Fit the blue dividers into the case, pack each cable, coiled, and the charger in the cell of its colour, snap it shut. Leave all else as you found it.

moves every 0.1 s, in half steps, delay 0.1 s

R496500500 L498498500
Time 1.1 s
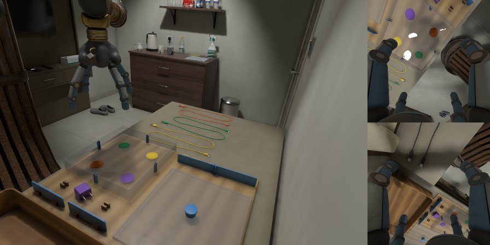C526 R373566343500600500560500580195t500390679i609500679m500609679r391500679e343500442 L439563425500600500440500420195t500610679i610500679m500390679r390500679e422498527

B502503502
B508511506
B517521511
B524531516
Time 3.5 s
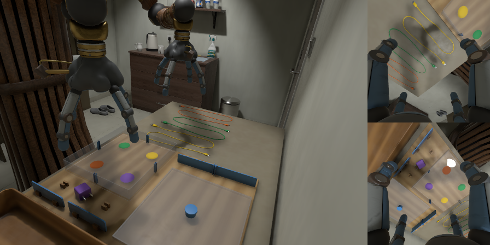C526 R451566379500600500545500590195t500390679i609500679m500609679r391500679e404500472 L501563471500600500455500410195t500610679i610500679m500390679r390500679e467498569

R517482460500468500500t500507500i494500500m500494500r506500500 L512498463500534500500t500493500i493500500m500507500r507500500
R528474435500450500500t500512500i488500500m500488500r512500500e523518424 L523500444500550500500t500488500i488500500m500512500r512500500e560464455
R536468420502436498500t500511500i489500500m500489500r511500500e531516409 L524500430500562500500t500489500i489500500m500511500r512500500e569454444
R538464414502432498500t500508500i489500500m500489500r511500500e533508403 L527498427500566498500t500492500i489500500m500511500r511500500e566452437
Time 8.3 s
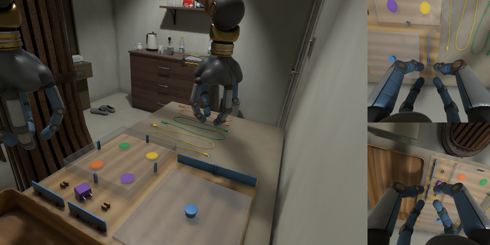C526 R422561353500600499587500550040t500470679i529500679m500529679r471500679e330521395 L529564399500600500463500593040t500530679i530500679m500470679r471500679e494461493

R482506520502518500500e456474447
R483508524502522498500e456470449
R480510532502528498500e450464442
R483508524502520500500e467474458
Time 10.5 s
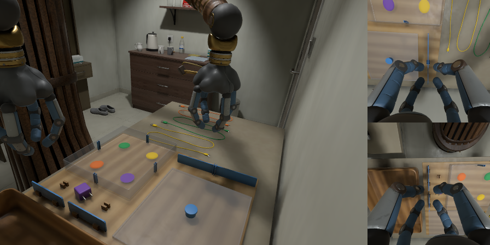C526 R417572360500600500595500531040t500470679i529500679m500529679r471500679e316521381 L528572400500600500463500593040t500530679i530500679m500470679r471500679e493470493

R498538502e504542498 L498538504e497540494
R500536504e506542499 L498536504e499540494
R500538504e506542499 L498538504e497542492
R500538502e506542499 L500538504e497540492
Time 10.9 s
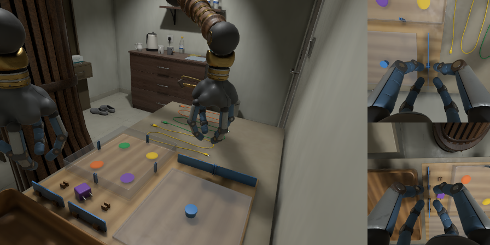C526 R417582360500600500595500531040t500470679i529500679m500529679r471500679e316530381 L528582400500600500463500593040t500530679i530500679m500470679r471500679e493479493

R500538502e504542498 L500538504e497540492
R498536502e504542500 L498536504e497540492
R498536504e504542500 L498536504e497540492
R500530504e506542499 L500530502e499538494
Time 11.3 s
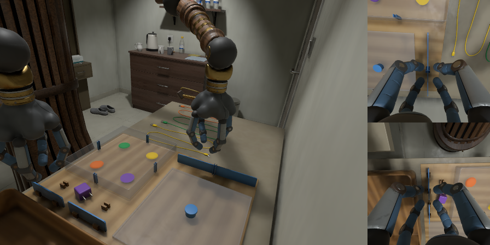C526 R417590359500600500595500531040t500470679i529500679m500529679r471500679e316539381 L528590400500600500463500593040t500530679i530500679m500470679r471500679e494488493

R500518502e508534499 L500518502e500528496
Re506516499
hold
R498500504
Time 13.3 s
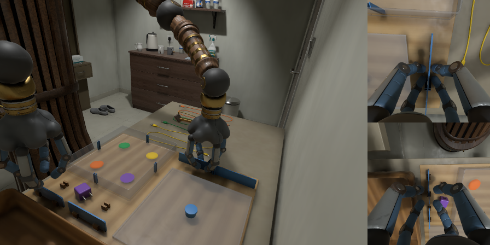C526 R417594360500600500595500531040t500470679i529500679m500529679r471500679e316543381 L527609400500600500464500593025t500522679i522500679m500478679r478500679e488498489

Lt500495500i495500500m500506500r506500500
Lt500495500i494500500m500506500r506500500
Lt500495500i494500499m500506499r506500499
Lt500495500i494500499m500506499r506500499
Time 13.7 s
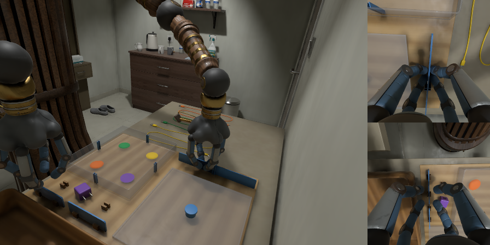C526 R417594360500600500595500531040t500470679i529500679m500529679r471500679e316543381 L527609400500600500464500593013t500516679i516500679m500484680r485500680e488498489

Lt500500499i494500499m500501499r506500499
Lt500494497i492500495m499509495r509500495
Lt500483489i476500483m499525483r524500483
Lt500473482i463500470m499538470r537499470
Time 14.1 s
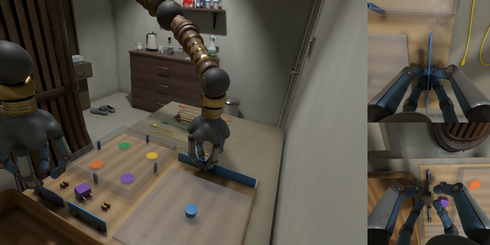C526 R417594360500600500595500531040t500470679i529500679m500529679r471500679e316543381 L527609400500600500464500593008t500514678i512500679m501487679r488501679e488498489

Lt500472480i460501467m499541467r539499467
Lt500474481
L498502504m499539468
L498506504r538498468
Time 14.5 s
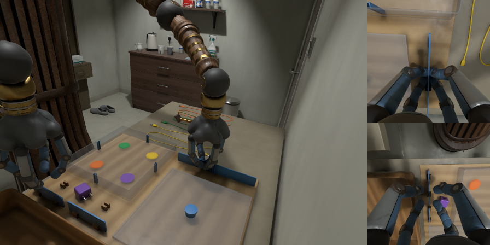C526 R417594360500600500595500531040t500470679i529500679m500529679r471500679e316543381 L527609400500600500464500593003t500511677i511499677m501489677r490501678e488498489

hold
L498502502
hold
hold
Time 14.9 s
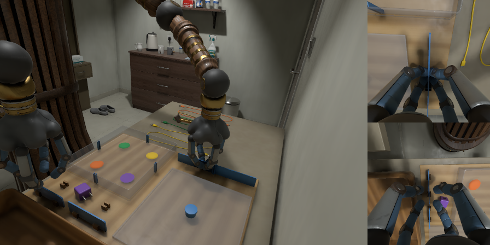C526 R417594360500600500595500531040t500470679i529500679m500529679r471500679e316543381 L527609400500600500463500593003t500511677i511499677m501489677r490501677e487498488

L498480502
L496456504e520480514
L487440507e529474528
L469438510500502500500e528478536
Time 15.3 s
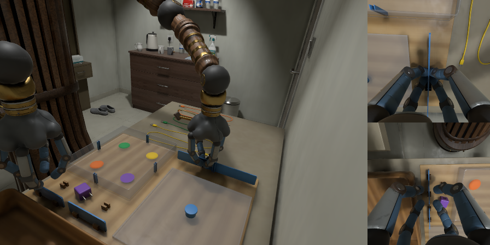C526 R417594359500600500595500531040t500470679i529500679m500529679r471500679e316543381 L527603400501600500463500593003t500511677i511499677m501489677r490501677e492495493

L440444517500514500500e525486545
L417454522500530502500e520492549
L407474523500550502500e515496540
L409492524502566502500e509498527
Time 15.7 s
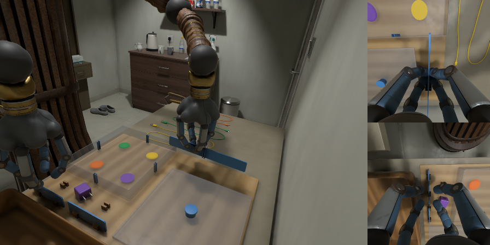C526 R417594360500600500595500531040t500470679i529500679m500529679r471500679e316543381 L516593403501600500474501597003t500511677i511499677m501489677r490501677e497493502

L409502522502572502500i461502468r538497468e506498517
L409504522502576502500e505496513
L409504524502576502500e505494509
L409502524500576502500e505492505
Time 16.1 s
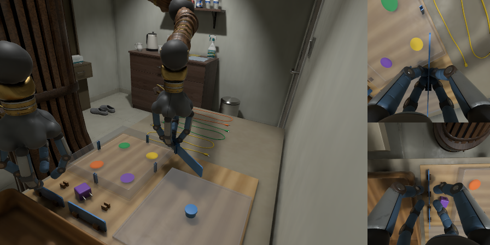C526 R417594359500600500595500531040t500470679i529500679m500529679r471500679e316543381 L493593408501600500533500594003t500511677i511499677m501489677r490501677e499491509

L409502524500574502500e504492500
L411502524500572500500e503490492
L417502521500568500500e501490488
L425502519502562502500e500490484
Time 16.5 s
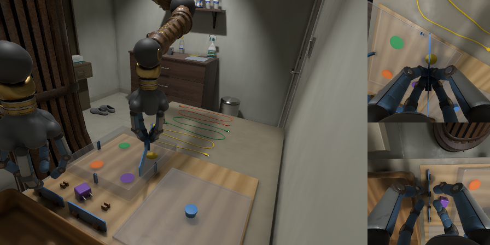C526 R417594360500600500595500531040t500470679i529500679m500529679r471500679e317543381 L474594413501600499578500562003t500511677i511499677m501489677r490501677e500489508

L442502515502550502500e500490484
L458500511500534502500r538496468
L479498508500518502500
hold
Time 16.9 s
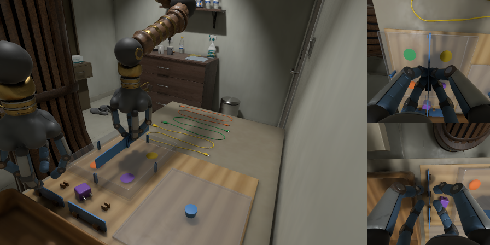C526 R417594360500600500595500531040t500470679i529500679m500529679r471500679e317543381 L462594416500600500594500533003t500511677i511499677m501489677r490501677e500487506

hold
L500500502
Li461503467m498538469r538495468
hold
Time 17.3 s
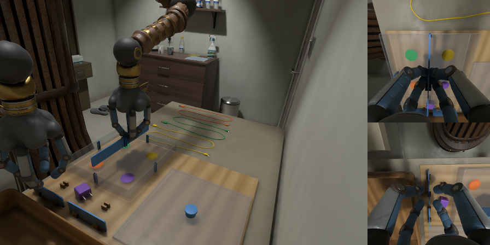C526 R417594360500600500595500531040t500470679i529500679m500529679r471500679e317543381 L463594416500600500595500532003t500511677i511499677m501489677r490501677e500487506

L498498502
hold
hold
L500500502
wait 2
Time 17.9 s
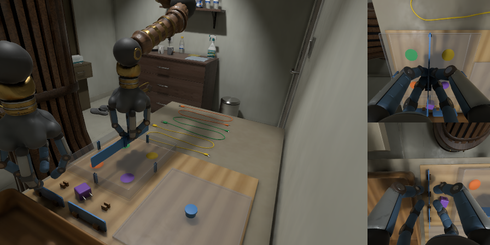C526 R417594360500600500595500531040t500470679i529500679m500529679r471500679e317543381 L462595416500600500595500532003t500511677i511499677m501489678r490501677e500488506

L500504498498496500500
L503510494496494502500
L502510496496496502500
L502510500
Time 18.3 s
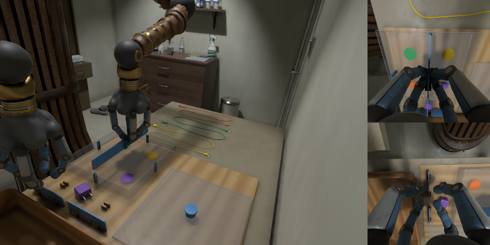C526 R417594360500600500595500531040t500470679i529500679m500529679r471500679e317543381 L463596415499600498594502535003t500511677i511499677m501489678r490501677e500489507

L500510504498500500500
L500510504
L498506504498500500500
L496504504
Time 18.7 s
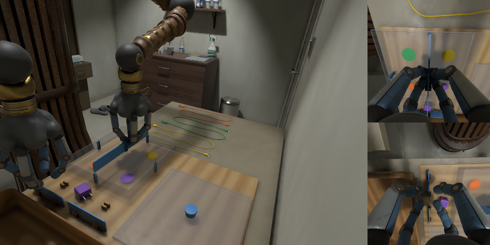C526 R417594360500600500595500531040t500470679i529500679m500529679r471500679e317543381 L463599415499600497594502535003t500511677i511499677m501489678r490501677e499491507

Li461504467r538494468
L500500504498500502500
L502498502
L504500500
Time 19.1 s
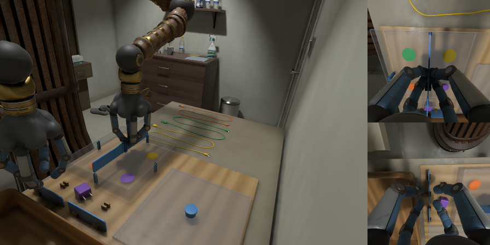C526 R417594360500600500595500531040t500470679i529500679m500529679r471500679e317543381 L463599415498600496594503535003t500511677i511499677m501489678r490500677e499491508

L504500498t501475482r538494467
hold
L499498506
L499500510
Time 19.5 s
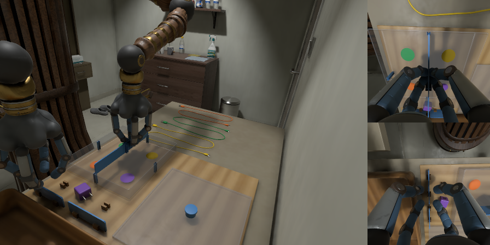C526 R417594360500600500595500531040t500470679i529500679m500529679r471500679e317543381 L463599415498600496594503535003t500511677i511499677m501489678r490500677e499491508

hold
L501500508500500498500
L501502506502500498500
L500502504504500498500
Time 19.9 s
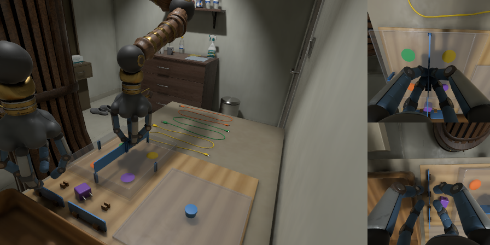C526 R417594360500600500595500531040t500470679i529500679m500529679r471500679e317543381 L463600416499600497594502535003t500511677i511499677m501489678r490500677e499491509

L498502502
L498502502502502498500
Lt501476482i461504466r538493467
hold
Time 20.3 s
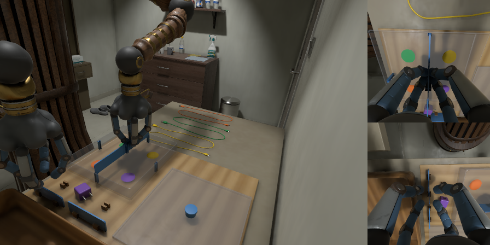C526 R417594360500600500595500531040t500470679i529500679m500529679r471500679e317543381 L463601416500600499594501534003t500511677i511499677m501489678r490500677e499491507

L500500502500498500500
L502500502500496500500
Lt501476483i461505466
hold
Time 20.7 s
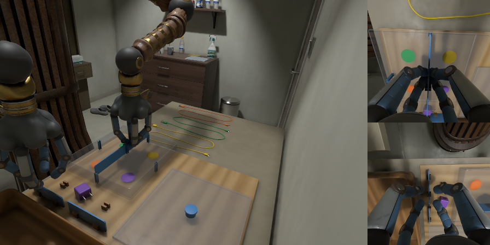C526 R417594360500600500595500531040t500470679i529500679m500529679r471500679e317543381 L463601416500600499593501536003t500511677i511499677m501489678r490500677e499492507

L500500502
L498502502500502500500
L498506502
L498508500500500498500
L498506500
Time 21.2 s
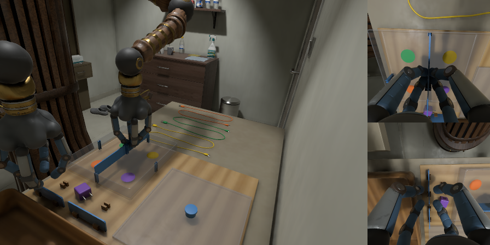C526 R417594360500600500595500531040t500470679i529500679m500529679r471500679e317543381 L463602416500600500594501535003t500511677i511499677m501489678r490500677e498492506

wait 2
Lt501476483r538492467
hold
L500506502t501476483
L500514502t501476483
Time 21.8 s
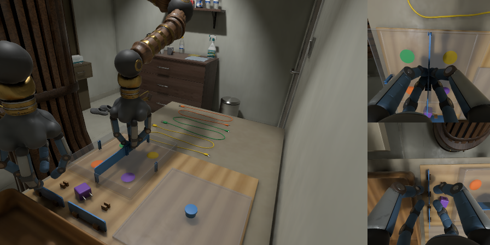C526 R417594360500600500595500531040t500470679i529500679m500529679r471500679e317543381 L463603415500600500594500535003t500511677i511499677m501489678r490500677e498493506

L500518502t501476483i460505466e495506491
L500520504t501476483e495506491
L500520502t501476483
L498518502t501476483
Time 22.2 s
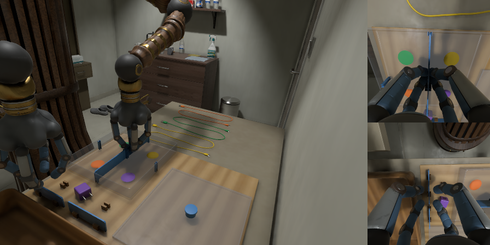C526 R417594360500600500595500531040t500470679i529500679m500529679r471500679e317543381 L463607415500600500594500535003t500511677i511499677m501489678r490500677e497495505

L498510502t501476483r538491467
Lt501476483m497538469
Lt501476483
Lt501476483
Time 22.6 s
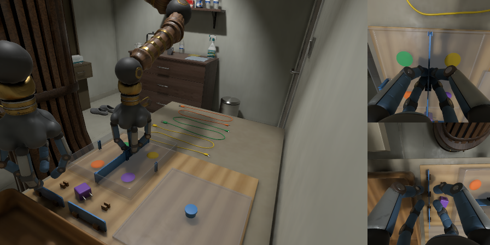C526 R417594360500600500595500531040t500470679i529500679m500529679r471500679e317543381 L463608415500600500594500535003t500511677i511499677m501489677r490500677e496495505

R500502502t500503500i497500500m500497500r503500500 Lt502476483
R502522502498498500500t500506497i492500496m500492496r509500496e493484473 L500504504t502476483
R504544502t500502500i498500500m500498500r502500500e486468446 Lt501482488i468503476m498530478r530497477
R502546500500498500500t500506497i491500496m500491496r509500496e488466444 Lt500494496i488502493m499511494r511497493
R500540502t500512494i483500491m500483491r517500491e493472455 Lt500501500i501500500m500499500r499500500
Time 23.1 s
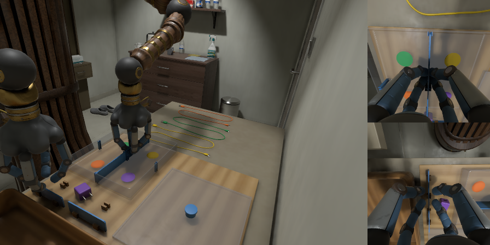C526 R417601360500600499595501532031t500474678i525500677m500525677r475500677e315538373 L463608415500600499594500535003t500511677i511499677m501489678r490501677e496495505

R500536502t500500501i499500500m500499500r501500500e495474459 L500504502t500501500i501500500
R498534502t500494504i508500505m500508505r492500505e498476464 Lt500501500i501500500m500499500r499499500
R498520502i513500507m500513507r486500507e499484478 Lt500502499i501500499m499499499r498499499
Rt500499501i504500503m500504503r496500503 L500494504t500501499
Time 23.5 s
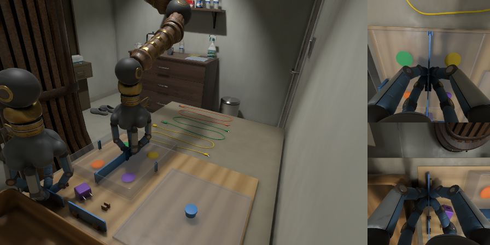C526 R417609360500600500595500532028t500475678i523500677m500523677r478500677e314533366 L463609415500600500594500535009t500514678i514499678m502486678r488501678e496495504

Rt500505500i496500501m500496501r503500501 L500470504t500509500i509501499m499492499r490499500
Ri495500500m500495500 L501444506t500517501i517501500m498483500r482499501
Rt500505500i494500500m500494500r505500500 L516434522t500515502i516501501
Rt500505500i494500500m500494500r506500500 L536440540t500507502i510500502m499490502r490500502e529458544
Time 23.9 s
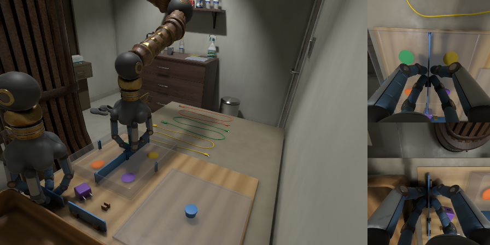C526 R417609359500600500595500532023t500479679i522500679m500522679r479500679e313533366 L464601416501600499594500535031t500526678i524500677m500476677r476500677e500490508

Rt500505500i494500500m500494500r506500500 L561452566t500501501i503500501m500497501r497500501e533456566
Rt500505500i494500499m500494499r506500499 L577464583t500499500i500500501e530460588
Rt500505500i494500499m500494499r506500499 L584468590e525462598
Rt500505500i494500500m500494500r506500500 L584466592502502502500m500501500e519460595
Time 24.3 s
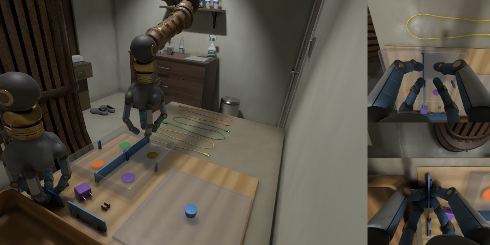C526 R417609359500600500595500532012t500484679i516500679m500516679r484500679e313533366 L476592428501600499594500535041t500530679i530500679m500470679r470500679e505483521

Rt500501499i498500499m500498499r501500499 L584464590e515456592
Rt500511493i483500489m500483489r517500489 L582462588e510454590
R500504502t500522485i469499476m499468476r531500476e505494491 L582462588e504456589
R500508502t500528479i460499466m499461466r539501467e506488483 L584464590500502500500e498456584
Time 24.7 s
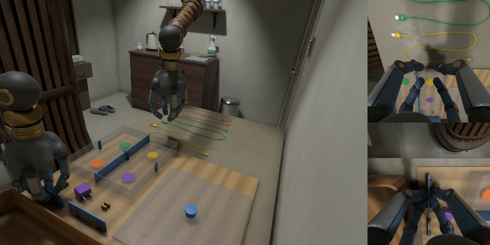C526 R417609360500600500595500532005t500487678i512500678m501512678r488499678e313533365 L497583450500600499594500534040t500530679i530500679m500470679r470500679e509471548

Ri462499468m499462468r537502469e506492487 L584464590
Rt500525481i463499469m499463469r536502470 L584464590
L582464588502502500500
Ri463498470r536502471 L581464586
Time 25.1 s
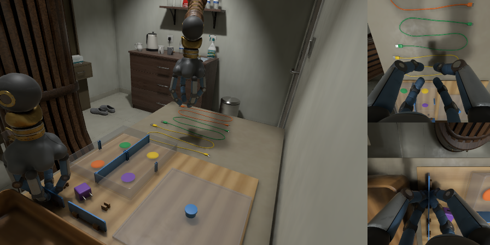C526 R417610360500600500595500532002t500489677i511501677m501511677r490499676e314531363 L516575469500600499594501533040t500530679i530500679m500470679r470500679e507462567

L566468572e488468547
R498502502 L550476554e493474529
L527488529
hold
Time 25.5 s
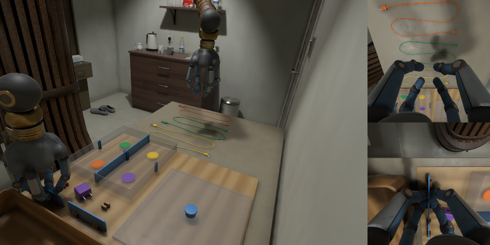C526 R417610360500600500595500532002t500489677i511501677m501511677r490499676e313531363 L530570483499600500595501532040t500530679i530500679m500470679r470500679e504456575

L498498500
hold
hold
hold
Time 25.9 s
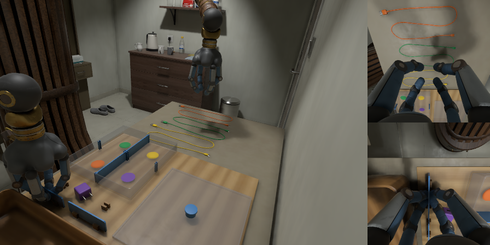C526 R417610360500600500595500532002t500489677i511501677m501511677r490499676e313531363 L530569483500600500595500532040t500530679i530500679m500470679r470500679e504456575

hold
L498500498
Ri463497469r536503471
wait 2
R498478502e503484476
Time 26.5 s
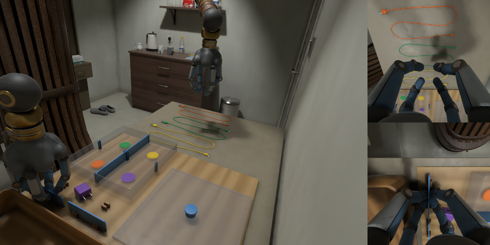C526 R417610360500600500595500532002t500489677i511501677m501511677r490499676e313531363 L530570483500600500595500532040t500530679i530500679m500470679r470500679e505457575

R500454504e504464452
R506440515e513450437
R513438530e524464450
R527446560i463496469m498463469r535504471e541496481 L498498502
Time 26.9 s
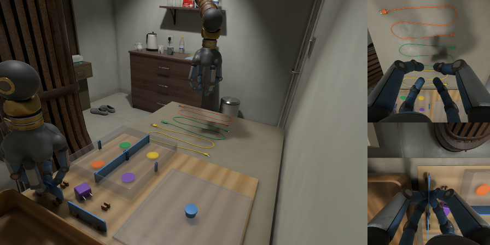C526 R419600362500600499595500532002t500489677i511501677m501511677r490499676e315523352 L530570483500600500595500532040t500530679i530500679m500470679r470500679e505457575

R538458587e558524503
R546478602e570538518
R548496604
R548504606
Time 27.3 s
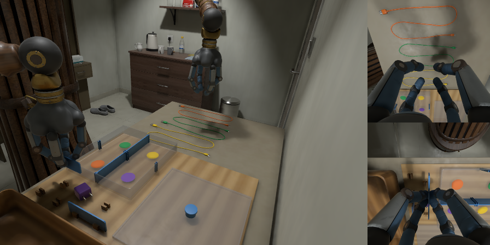C526 R428593380500600500595500532002t500489677i511501677m501511677r490499676e329530355 L530569483500600500595500532040t500530679i530500679m500470679r470500679e505456575

R548506606
R548506604
R545506600e574542553
R537504583e560534551
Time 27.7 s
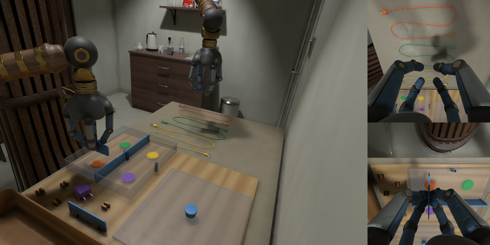C526 R439594403499600500595501532002t500489677i511501677m501511677r490499676e346539365 L530570483500600500595500532040t500530679i530500679m500470679r470500679e505456575

R527502564i463495469r535505471
R514500534
hold
hold
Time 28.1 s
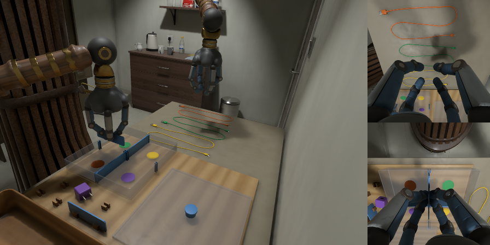C526 R445595414499600499595501532002t500489677i511501677m501511677r490499676e352542370 L530570483500600500595500532040t500530679i530500679m500470679r470500679e505456575

hold
hold
hold
hold
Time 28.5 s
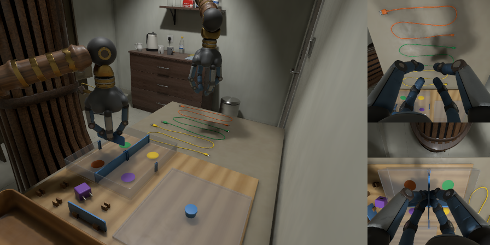C526 R444595414500600500595500532002t500489677i511501677m501511677r490499676e352542370 L530570483500600500595500532040t500530679i530500679m500470679r470500679e504456575

R496500498
Ri463494469r535506472
hold
hold
R500504500499498494500
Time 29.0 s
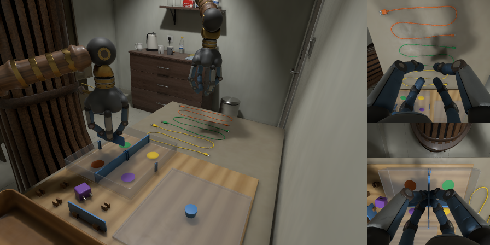C526 R444595414500600500595500532002t500489677i511501677m501511677r490499677e351542370 L530570483500600500595500532040t500530679i530500679m500470679r470500679e504456575

R500510500497498490500
R496512500497498490500
R496510500499500494500
R496510500498500496500
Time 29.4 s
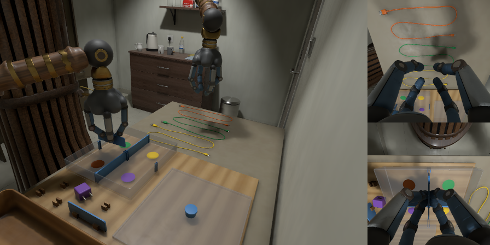C526 R445597414505600498594496533002t500489677i511501677m501511677r490499677e349541368 L530570483500600500595500532040t500530679i530500679m500470679r470500679e504456575

R496510500
R496506498500500498500
R496504498500500498500
Rt501525482i463493469m497463469r535507472
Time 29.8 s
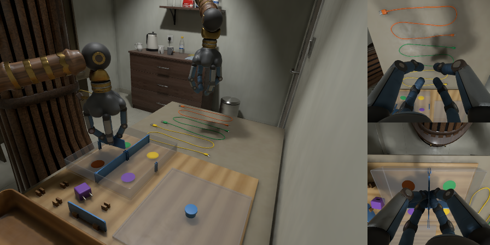C526 R445599414508600498594494533002t500489677i511501677m501511677r489499677e347540367 L530570483500600500595500532040t500530679i530500679m500470679r470500679e505456575

hold
R498500502
R500502504
R500500504498500498500
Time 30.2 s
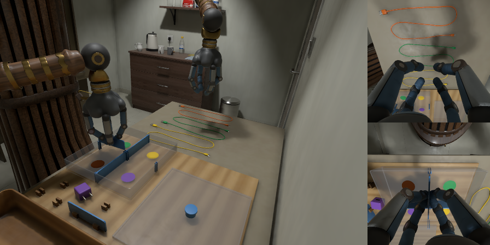C526 R444600414508600497594493533002t500489677i511501677m501511677r489499677e347540368 L530570483500600500595500532040t500530679i530500679m500470679r470500679e505456575

hold
R496500500
R492502499
R492500499
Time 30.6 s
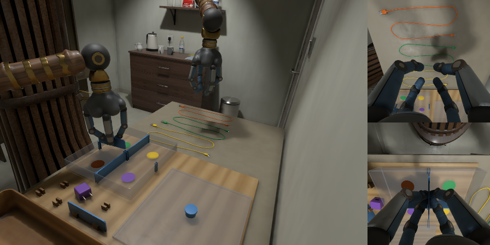C526 R444600414509600497594493533002t500489677i511501677m501511677r489499677e347540367 L530570483500600500595500532040t500530679i530500679m500470679r470500679e504456575

R494500501502500502500
R496502500504500504500t501525482r535508472
R498504500503500506500
R498504500503500506500
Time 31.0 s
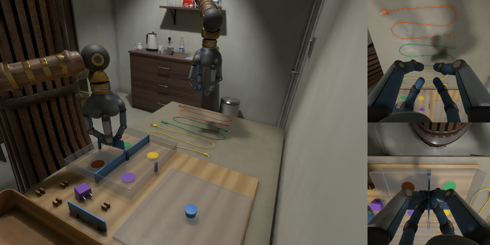C526 R444600414507600498594494533002t500489677i511501677m501511677r489499677e347541368 L530570483500600500595500532040t500530679i530500679m500470679r470500679e505456575

R498504498501502506500t501525482i463492469
hold
hold
R498500500500498500500
